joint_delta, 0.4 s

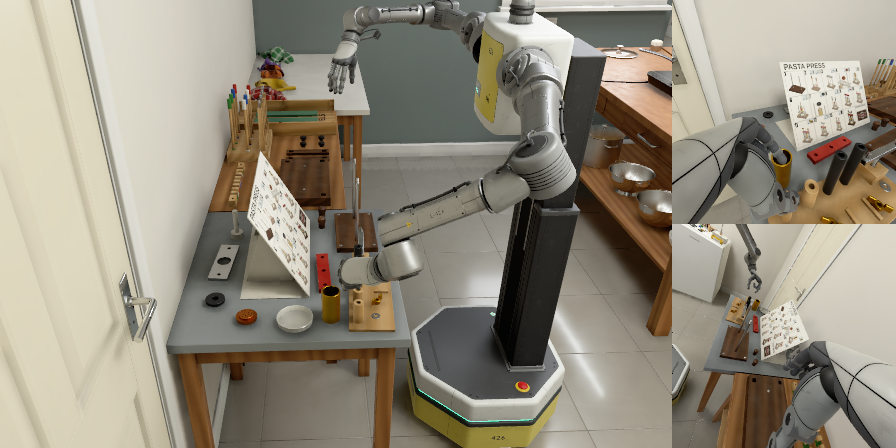R joints 11 88 -6 119 109 -62 -32, 502 -418 374, 0 0 -100, 50 87 0, 104, tips 9 -10 133, 25 112 135, 6 113 135, -11 113 131. L joints 25 83 -58 95 143 -23 -29, 511 434 144, -10 -57 -82, -98 18 0, 26, tips 14 -22 134, 17 -79 135, 7 -47 81, -11 -44 71. Torso joints 853. Base. Camera 600 1612 1007, -2 -86 -51, -100 3 0

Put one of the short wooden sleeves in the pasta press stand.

R499500500500500500500500t500500500i500500500m500500500r500500500 L471449518450484496472499t500500501i500500500m500500500r500500500 B500500500
